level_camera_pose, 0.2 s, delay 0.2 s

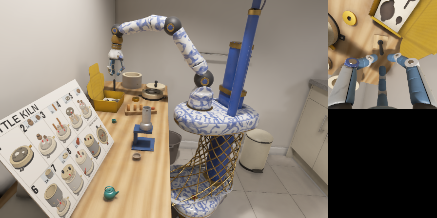R -279 356 1320, -9 100 1, -100 -9 4, 28, tips 0 -21 147, 19 11 147, -19 11 147. Base. Camera 1368, 3 40 92, 100 -8 0
R430589580491600501400491504028t500500500i500500500m500500500 B500500500

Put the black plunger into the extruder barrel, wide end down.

R430591581499600500400499499027
